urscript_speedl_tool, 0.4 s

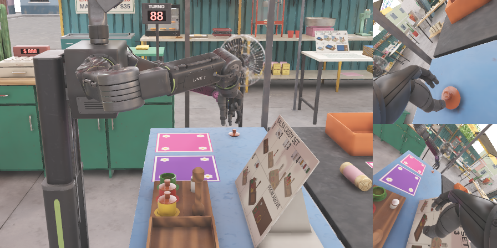R 115 349 1140, 0 100 0, 31 0 95, 44, tips 13 11 104, 20 67 105, 5 68 105, -8 34 56, -17 33 50. L 235 604 1903, 0 100 0, -75 0 -67, 36, tips 12 -15 105, 20 -64 105, 5 -64 105, -8 -34 55, -18 -34 49. Base. Camera 670, 0 31 95, 100 0 0

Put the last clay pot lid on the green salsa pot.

speedl(in_tool([0.000, 0.000, 0.000, 0.00, 0.00, 0.00]), a=5) # right
rq_move(114) # right
set_thumb([0.000, 0.000, 0.000]) # right
set_index([0.000, 0.000, 0.000]) # right
set_middle([0.000, 0.000, 0.000]) # right
set_ring([0.000, 0.000, 0.000]) # right
set_little([0.000, 0.000, 0.000]) # right
speedl(in_tool([0.003, 0.002, 0.000, 0.00, 0.00, 0.00]), a=5) # left
rq_move(140) # left
set_thumb([0.000, 0.000, 0.000]) # left
set_index([0.000, 0.000, 0.000]) # left
set_middle([0.000, 0.000, 0.000]) # left
set_ring([0.000, 0.000, 0.000]) # left
set_little([0.000, 0.000, 0.000]) # left
set_base([0.000, 0.000, 0.000])
